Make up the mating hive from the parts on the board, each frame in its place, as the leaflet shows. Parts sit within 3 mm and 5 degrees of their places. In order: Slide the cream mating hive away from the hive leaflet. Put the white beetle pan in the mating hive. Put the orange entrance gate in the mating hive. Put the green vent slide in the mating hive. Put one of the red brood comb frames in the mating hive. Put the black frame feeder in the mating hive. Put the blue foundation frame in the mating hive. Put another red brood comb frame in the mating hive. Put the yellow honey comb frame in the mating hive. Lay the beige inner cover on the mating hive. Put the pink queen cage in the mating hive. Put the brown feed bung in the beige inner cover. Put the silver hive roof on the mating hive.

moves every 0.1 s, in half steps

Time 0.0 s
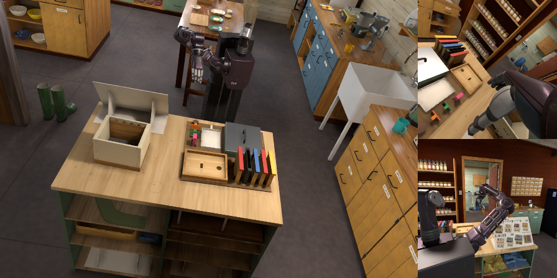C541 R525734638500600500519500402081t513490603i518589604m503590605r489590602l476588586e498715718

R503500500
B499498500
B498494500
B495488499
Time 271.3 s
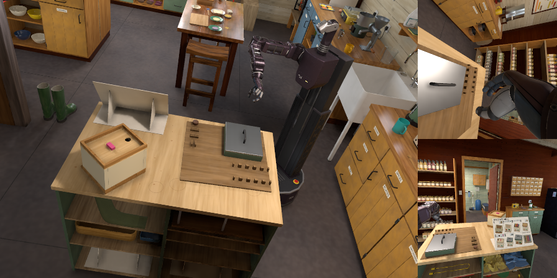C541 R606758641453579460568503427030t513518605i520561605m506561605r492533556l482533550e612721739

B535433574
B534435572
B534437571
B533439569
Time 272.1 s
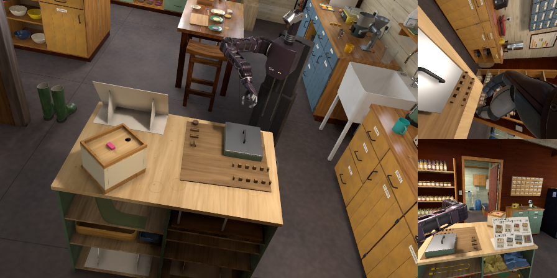C541 R597758623472579445591503458030t513518605i520561605m506561605r492533556l482533550e566721717

B522456548
B519461543
B517466538
B514472532
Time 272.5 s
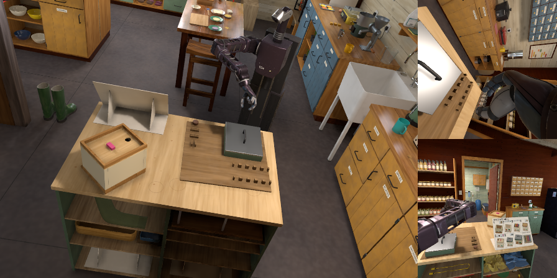C541 R596758617479579442595503470030t513518605i520561605m506561605r492533556l482533550e553721706

B511477526
B508483519
B505488512
B503494506
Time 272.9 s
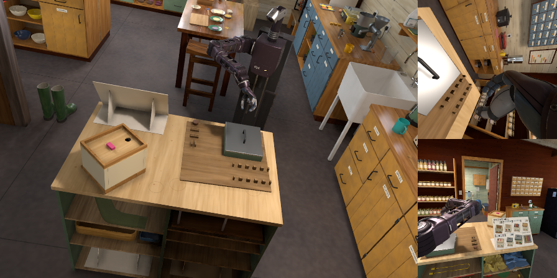C541 R596758614483579441597503476030t513518605i520561605m506561605r492533556l482533550e548720701

hold
hold
hold
hold
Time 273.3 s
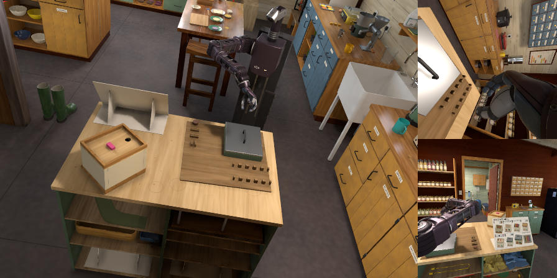C541 R597758614483579441597504476030t513518605i520561605m506561605r492533556l482533550e547721700

hold
hold
hold
R493510511502508499500t500498500i500502500m500502500
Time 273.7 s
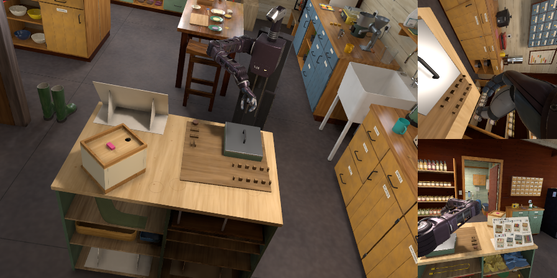C541 R596758614483579441597503476030t513518605i520561605m506561605r492533556l482533550e547721700

R479524519502516496500t500490500i500510500m500510500
R463538531502526493500
R454548538502532493500
R449554542504536492500
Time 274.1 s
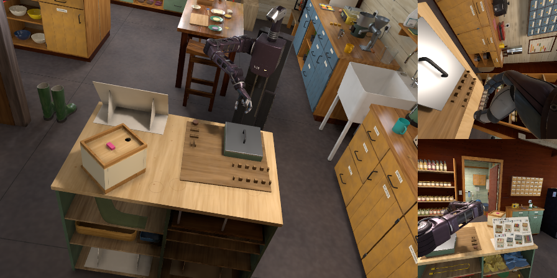C541 R589765619477580445592500461049t513509605i520570605m506570605r492533556l482533550e542721706

R448556543504538492500
R448554543504538492500
R446556542504540492500
R445556543505540491500
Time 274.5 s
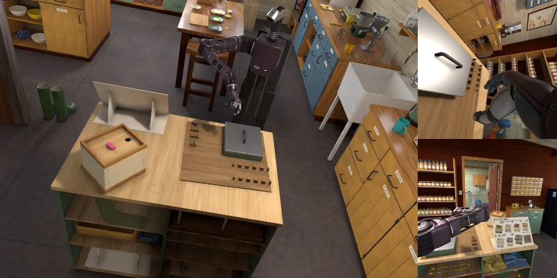C541 R577777628468583455578496438050t513508605i520571605m506571605r492533556l482533550e535728714

R445556543505540491500
R446554542504538492500
R446556542504538492500
R446556542504538492500
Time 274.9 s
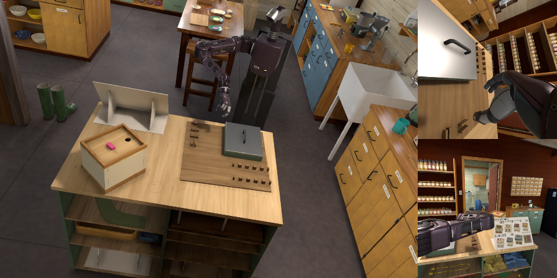C541 R566787635464586466561494421050t513508605i520571605m506571605r492533556l482533550e530737723

R444556541504538492500
R444554541504538492500e488528540
R445556543504538492500e491524535
R446556542504538492500
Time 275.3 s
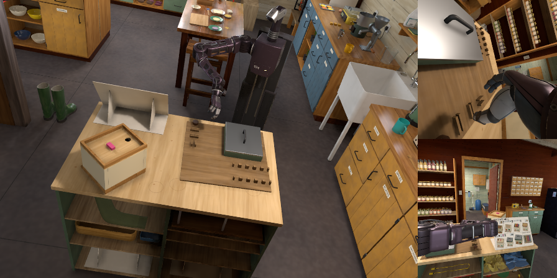C541 R553800645462590480534493406050t513508605i520571605m506571605r492533556l482533550e527743731

R446556542504538492500
R445554540504536492500
R448550538502534493500
R459540529504528495500
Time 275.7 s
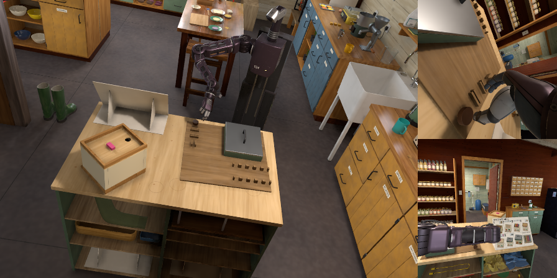C541 R541811653464593492509495401050t513508605i520571605m506571605r492533556l482533550e527749737

R472528522502520496500
R486514511502512499500
hold
hold
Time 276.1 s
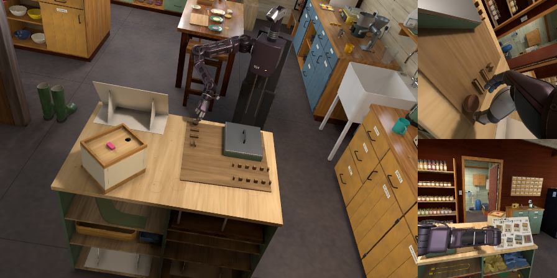C541 R537815656465594497499496400050t513508605i520571605m506571605r492533556l482533550e527751739

hold
hold
R497512500500498500500
R490528497
R490536497
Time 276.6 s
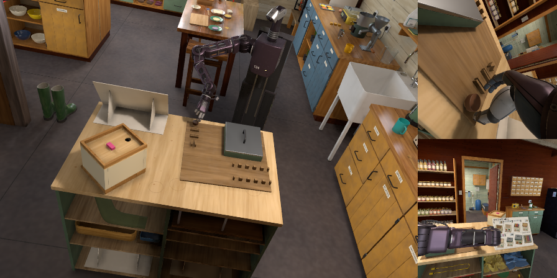C541 R537817656465593496499496400050t513508605i520571605m506571605r492533556l482533550e527752738

R494534499
R500530500499498498500
R501526502
R503514500
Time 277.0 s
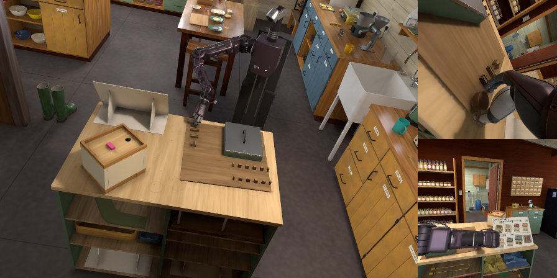C541 R535824656466594496500496400050t513508605i520571605m506571605r492533556l482533550e528755738

R503504500
hold
Rt500505500i500494500m499495500
hold
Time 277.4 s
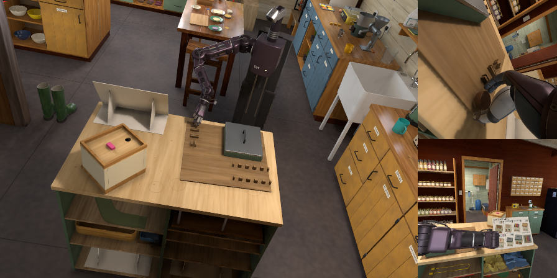C541 R535825656466594496500496400046t513510605i520568605m505569605r492533556l482533550e528756738

Rm500495500
Rt500504500i500495500m500495500
Rt500504500i500495500m500495500
Rt500504500i500495500m500495500
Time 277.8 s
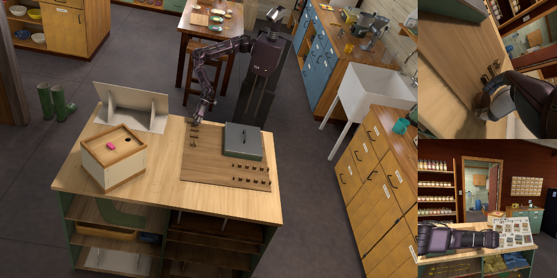C541 R535825656466594496500496400036t513514605i520562605m505563605r492533556l482533550e528755738

Rt500505500i500495500m500495500
Rt500500499i499500500m500497500
Rt500505499i499499500m500498499r500500499l500500499
Rt500511498i499497499m500496498r500500498l500500498
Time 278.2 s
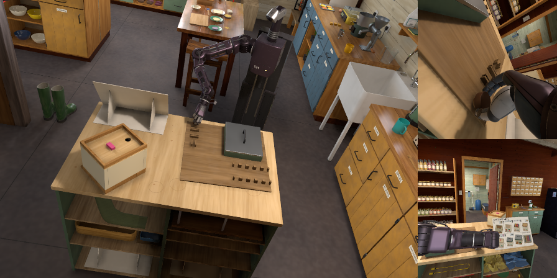C541 R535825656466594496500496400033t513515604i520561605m505561605r492533555l482533550e528755738

Rt501515497i500494499m500494498r500500497l501500498
Rl501500498
Rt501514497i499493499m500493498r500500498l501501498
Rm500492498r500500498
Rr500500498l500500498
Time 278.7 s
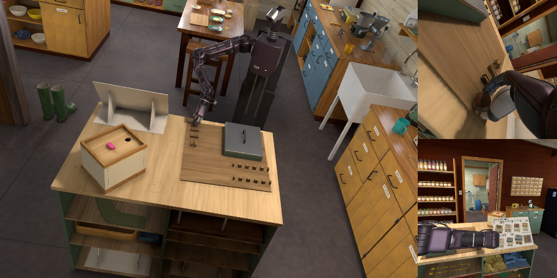C541 R535825656466594496500496400031t513517604i520560605m505561605r492534552l482534547e528755738

Rr500500498l500500498
hold
Rr500500498l500500498
R502500499
hold
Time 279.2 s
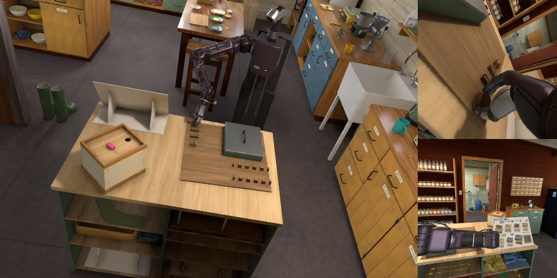C541 R535825656466594496500496400031t513517604i520560605m505561605r492533549l482533544e528755738

Rr500501499l500501499
hold
hold
R500478500
R500452500r500501499l500501499e489472506
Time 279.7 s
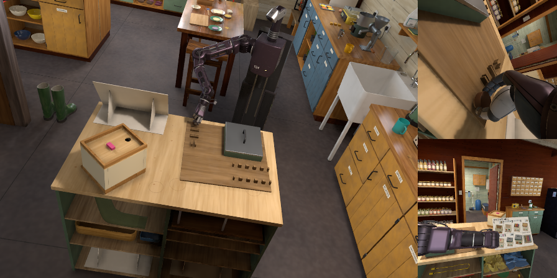C541 R535824656466594496500496400031t513517604i520560605m505561605r492534548l482534543e528755738

R503422500e485456509
R503404500e484450512
R503392500e485448514
R503394500r499501499e489452511
